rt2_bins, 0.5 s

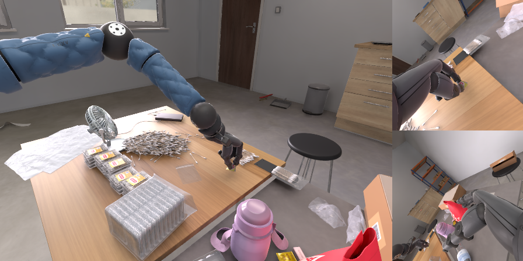R 559 -75 254, 29 94 -16, 94 -31 -14, 96, tips 17 -13 122, 29 106 124, 6 107 125, -18 107 121. L 696 470 80, -1 -1 -100, -75 -66 1, 0, tips 24 -46 121, 25 -62 125, 6 -34 87, -12 -31 78. Camera 622 -118 498, -6 89 -45, 100 7 1

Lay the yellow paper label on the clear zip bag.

0 128 128 128 128 128 128 0 128 128 128 128 128 128 128 128 128 128 128 128 105 127 134 128 128 128 255 128 128 128 128 127 128 128 128 128 128 128 128
